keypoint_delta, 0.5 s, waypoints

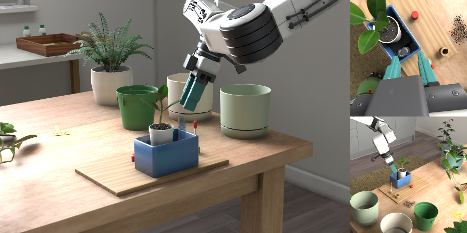R 27 367 1408, -40 91 -9, -22 0 98, 36. Camera 532, 0 27 96, 100 1 0

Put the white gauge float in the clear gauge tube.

R514524570535507488508507478
